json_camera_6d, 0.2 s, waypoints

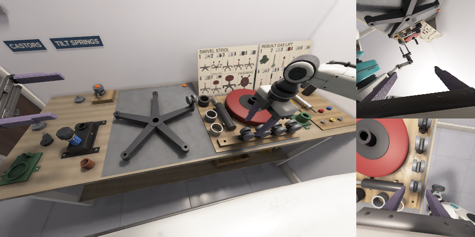R 330 31 519, 0 64 77, 18 76 -63, 70. L -367 -70 350, 98 -16 13, -19 -91 36, 128. Base. Head -12 50. Camera 555, 0 -64 -77
{"right": {"position": [0.330, 0.031, 0.519], "rotation": [0.984, -0.137, 0.116, 0.179, 0.757, -0.628], "gripper": 0.070}, "left": {"position": [-0.367, -0.070, 0.350], "rotation": [-0.063, 0.377, 0.924, -0.194, -0.913, 0.359], "gripper": 0.128}, "base": [0.000, 0.000, 0.000], "head": [-0.210, 0.873]}

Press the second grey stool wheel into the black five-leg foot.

{"right": {"position": [0.330, 0.036, 0.525], "rotation": [0.984, -0.138, 0.117, 0.181, 0.757, -0.628], "gripper": 0.070}, "left": {"position": [-0.367, -0.070, 0.350], "rotation": [-0.063, 0.377, 0.924, -0.195, -0.913, 0.359], "gripper": 0.128}, "base": [0.000, 0.000, 0.000], "head": [-0.207, 0.872]}
